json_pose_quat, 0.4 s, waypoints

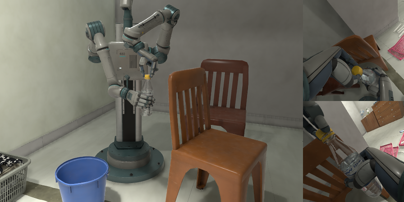R 480 124 640, -3 97 -25, 100 4 1, 38, tips 15 11 123, 21 67 123, 4 61 123, -13 66 119, -28 73 108. L 478 108 770, -2 0 -100, -36 -93 0, 23, tips 15 -19 122, 23 -57 122, 7 -57 123, -8 -29 64, -17 -31 57. Camera 1704 4 960, -96 9 -26, 9 100 2
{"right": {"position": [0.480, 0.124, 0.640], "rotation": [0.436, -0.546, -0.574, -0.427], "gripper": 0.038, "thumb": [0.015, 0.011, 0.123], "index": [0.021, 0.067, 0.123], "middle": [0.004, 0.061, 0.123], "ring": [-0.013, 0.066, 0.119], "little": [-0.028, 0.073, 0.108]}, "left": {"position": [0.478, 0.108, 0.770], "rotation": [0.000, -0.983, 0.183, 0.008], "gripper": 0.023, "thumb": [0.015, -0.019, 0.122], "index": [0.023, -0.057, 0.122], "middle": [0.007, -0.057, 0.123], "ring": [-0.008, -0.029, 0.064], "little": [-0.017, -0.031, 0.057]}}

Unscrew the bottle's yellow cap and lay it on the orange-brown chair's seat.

{"right": {"position": [0.480, 0.123, 0.639], "rotation": [0.439, -0.548, -0.572, -0.424], "gripper": 0.023, "thumb": [0.015, 0.015, 0.122], "index": [0.020, 0.061, 0.121], "middle": [0.004, 0.057, 0.121], "ring": [-0.012, 0.063, 0.118], "little": [-0.027, 0.070, 0.108]}, "left": {"position": [0.469, 0.106, 0.773], "rotation": [0.004, -0.967, -0.255, 0.008], "gripper": 0.008, "thumb": [0.018, -0.047, 0.113], "index": [0.021, -0.046, 0.119], "middle": [0.005, -0.043, 0.115], "ring": [-0.009, -0.029, 0.063], "little": [-0.016, -0.031, 0.058]}}
